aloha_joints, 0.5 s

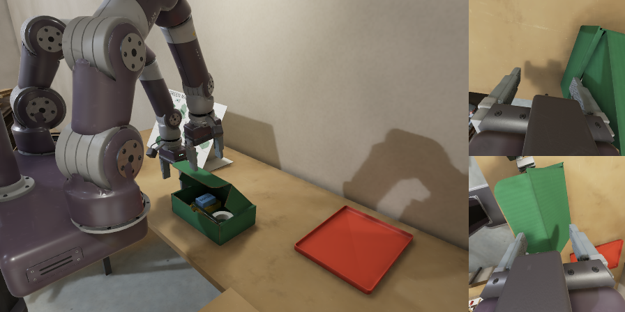R joints -26 15 23 110 -1 23 -61, 401 -26 1018, 15 6 -99, 99 -5 15, 81. L joints -6 18 59 83 5 20 3, 400 147 880, 1 -3 -100, 4 -100 3, 94. Torso joints 769. Base. Camera -101 -657 1396, 63 65 -41, 72 -69 2
[-0.104, 0.316, 1.029, 1.442, 0.086, 0.341, 0.060, 1.00, -0.447, 0.268, 0.398, 1.912, -0.016, 0.401, -1.063, 0.86, 0.769, 0.000, 0.000, 0.000]

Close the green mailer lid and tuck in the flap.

[-0.117, 0.337, 1.024, 1.436, 0.007, 0.335, 0.150, 1.00, -0.502, 0.282, 0.399, 1.889, 0.014, 0.370, -1.141, 0.86, 0.769, 0.000, 0.000, 0.000]
